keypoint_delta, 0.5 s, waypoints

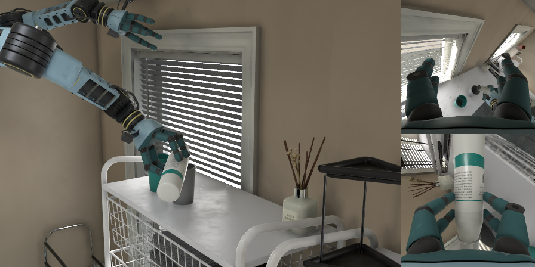R -67 305 1138, 69 65 -32, -59 76 27, 43, tips 19 -28 130, 19 31 131, -19 32 131, -19 -30 131. L -144 -13 1413, 91 36 -20, -8 -32 -94, 112, tips 19 66 131, 19 -66 131, -19 -66 131, -19 66 131. Camera 1287, 0 20 98, 100 0 0

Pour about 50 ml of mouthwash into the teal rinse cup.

R500502501491510502507488493t500516496i500474493m500473493r500525493 L500498500500502501499503501
